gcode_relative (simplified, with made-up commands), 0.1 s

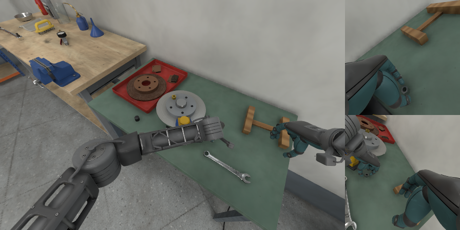R 468 -345 188, 0 -1 -100, 99 16 0, 51, tips 15 14 124, 23 80 125, 6 80 125, -10 40 66. L 579 -172 20, -1 0 -100, -87 49 0, 16, tips 15 -25 124, 15 -68 125, 6 -44 75, -10 -40 66. Base. Camera 234 5 624, 61 4 -79, 7 -100 0

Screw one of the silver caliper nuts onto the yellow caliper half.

T1 G91 G1 X0.0 Y0.0 Z0.0 A0.0 B0.0 C0.0 S51.4
T2 G91 G1 X0.1 Y0.2 Z-2.6 A0.0 B0.0 C0.0 S16.0
